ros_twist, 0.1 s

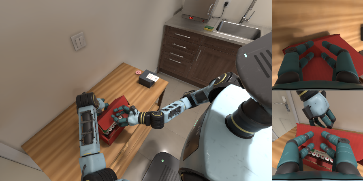R 473 40 181, 91 34 -23, 34 -94 0, 18, tips 18 -17 131, 19 17 131, -19 15 130, -19 -17 131. L 587 45 150, 22 -35 -91, -24 -92 30, 20, tips 18 18 131, 19 -18 131, -19 -18 131, -19 18 131. Base. Camera 194 278 789, 36 -55 -75, -83 -56 2

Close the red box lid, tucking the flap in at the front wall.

right_twist: {linear: {x: -0.011, y: 0.004, z: -0.026}, angular: {x: 0.03, y: -0.09, z: 0.07}}
right_gripper: {position: 0.018}
right_thumb: {thumb_x: 0.000, thumb_y: 0.000, thumb_z: 0.000}
right_index: {index_x: 0.000, index_y: 0.000, index_z: 0.000}
right_middle: {middle_x: 0.000, middle_y: 0.000, middle_z: 0.000}
right_ring: {ring_x: 0.000, ring_y: 0.000, ring_z: 0.000}
left_twist: {linear: {x: -0.026, y: 0.000, z: 0.015}, angular: {x: -0.01, y: -0.12, z: -0.01}}
left_gripper: {position: 0.020}
left_thumb: {thumb_x: 0.000, thumb_y: 0.000, thumb_z: 0.000}
left_index: {index_x: 0.000, index_y: 0.000, index_z: 0.000}
left_middle: {middle_x: 0.000, middle_y: 0.000, middle_z: 0.000}
left_ring: {ring_x: 0.000, ring_y: 0.000, ring_z: 0.000}
cmd_vel: {linear: {x: 0.000, y: 0.000}, angular: {z: 0.00}}
